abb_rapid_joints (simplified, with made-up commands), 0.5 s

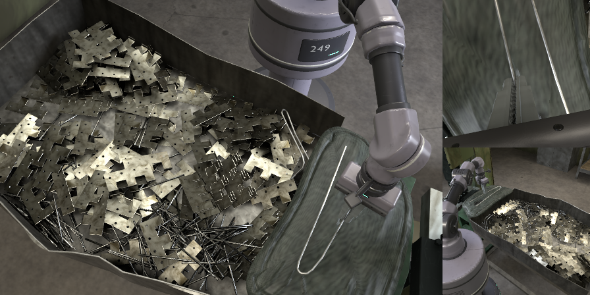R joints 12 74 32 -30 86 13, 675 -159 170, 2 -9 -100, -75 -66 5, 4. Torso joints 14. Camera 953 -524 1042, -50 14 -86, 25 97 1
MoveAbsJ [12.0,73.6,32.2,-29.9,85.6,13.0], v10, fine, tool0;
g_MoveTo 3.9;
Set_torso [14.0];

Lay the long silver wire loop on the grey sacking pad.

MoveAbsJ [12.2,74.8,33.9,-28.4,81.5,14.6], v50, fine, tool0;
g_MoveTo 18.9;
